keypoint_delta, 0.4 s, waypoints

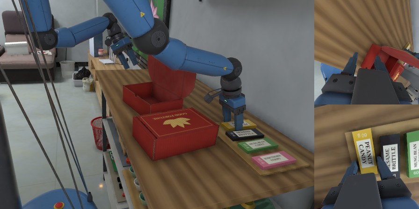R 320 405 813, 26 96 9, 34 0 -94, 60. L -108 292 1151, 49 86 -16, 70 -49 -51, 52. Base. Camera 431, 3 39 92, 100 -7 0

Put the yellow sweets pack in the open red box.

R500500500504500487496500512 L500500500 B500500500
